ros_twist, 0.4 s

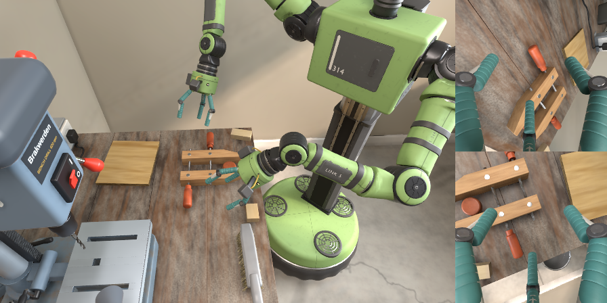R 446 -327 149, 55 15 -82, 74 -54 40, 90. L 572 -97 116, 52 -53 -67, 47 -48 74, 89. Camera 893 219 760, -50 -45 -74, -67 74 0

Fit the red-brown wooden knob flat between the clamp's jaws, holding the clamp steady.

right_twist: {linear: {x: 0.000, y: 0.000, z: 0.000}, angular: {x: 0.00, y: 0.00, z: 0.00}}
right_gripper: {position: 0.090}
left_twist: {linear: {x: -0.003, y: 0.002, z: 0.001}, angular: {x: 0.00, y: 0.00, z: 0.00}}
left_gripper: {position: 0.090}
